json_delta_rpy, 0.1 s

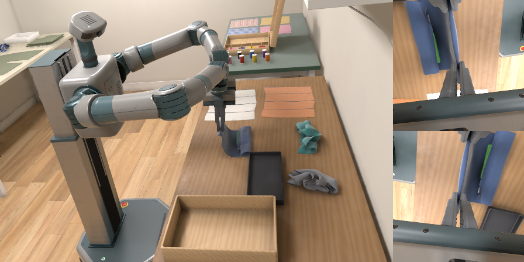R 576 -81 119, -6 1 -100, 100 1 -6, 7. L 576 45 119, -6 -1 -100, -100 -1 6, 7. Base. Camera 711 -1421 895, -15 85 -50, 99 10 -13

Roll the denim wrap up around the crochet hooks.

{"right": {"position": {"x": 9.7, "y": 0.1, "z": 3.2}, "rotation": {"roll": -0.1, "pitch": 0.6, "yaw": 0.0}, "grip": 0.04}, "left": {"position": {"x": 11.3, "y": 0.3, "z": 2.8}, "rotation": {"roll": 0.0, "pitch": 0.5, "yaw": 0.0}, "grip": 0.04}}
